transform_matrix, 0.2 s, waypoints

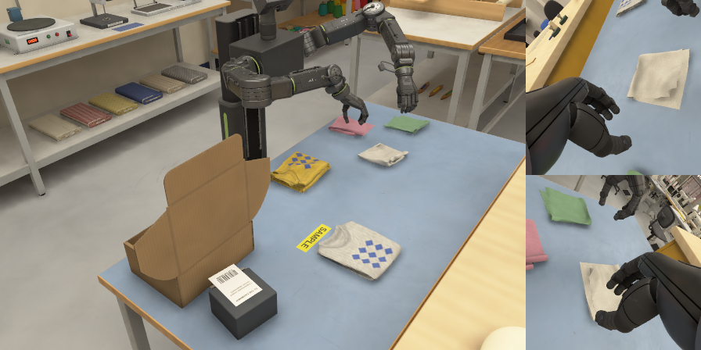R 470 -35 131, 0 1 -100, 77 64 0, 32, tips 13 17 104, 18 61 105, 3 62 105, -10 62 102, -23 63 92. L 562 156 132, 0 0 -100, -70 71 0, 32, tips 13 -17 104, 18 -62 105, 3 -62 105, -10 -62 102, -23 -64 91. Base. Camera 1206 -1367 882, -56 63 -55, 76 64 -4
right matrix: -0.640 0.769 -0.002 0.470 0.769 0.640 0.006 -0.035 0.006 0.003 -1.000 0.131; gripper: 0.032; thumb: 0.013 0.017 0.104; index: 0.018 0.061 0.105; middle: 0.003 0.062 0.105; ring: -0.010 0.062 0.102; little: -0.023 0.063 0.092
left matrix: -0.714 -0.700 -0.004 0.562 -0.700 0.714 0.002 0.156 0.002 0.004 -1.000 0.132; gripper: 0.032; thumb: 0.013 -0.017 0.104; index: 0.018 -0.062 0.105; middle: 0.003 -0.062 0.105; ring: -0.010 -0.062 0.102; little: -0.023 -0.064 0.091
base: 0.000 0.000 0.000

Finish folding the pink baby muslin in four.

right matrix: -0.640 0.769 0.001 0.468 0.769 0.640 0.003 -0.032 0.002 0.003 -1.000 0.132; index: 0.018 0.062 0.105; middle: 0.003 0.061 0.105
left matrix: -0.708 -0.707 -0.004 0.560 -0.707 0.708 0.001 0.158 0.002 0.004 -1.000 0.133; thumb: 0.013 -0.016 0.104; middle: 0.003 -0.061 0.105; ring: -0.010 -0.062 0.103; little: -0.024 -0.063 0.092
base: -0.030 0.040 -0.001
